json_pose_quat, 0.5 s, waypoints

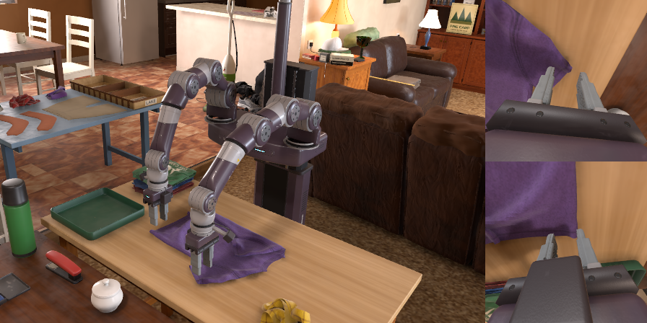R 498 -103 863, 0 0 -100, 100 1 0, 36. L 607 191 866, 0 0 -100, 100 0 0, 40. Base. Camera 1469 932 1711, -75 -53 -40, -60 80 5
{"right": {"position": [0.498, -0.103, 0.863], "rotation": [0.000, -0.703, -0.712, 0.000], "gripper": 0.036}, "left": {"position": [0.607, 0.191, 0.866], "rotation": [0.001, -0.707, -0.707, -0.002], "gripper": 0.040}, "base": [0.000, 0.000, 0.000]}

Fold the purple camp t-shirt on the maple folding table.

{"right": {"position": [0.500, -0.103, 0.862], "rotation": [0.001, -0.703, -0.711, 0.002]}, "left": {"position": [0.609, 0.191, 0.865], "rotation": [0.002, -0.707, -0.707, -0.001]}}
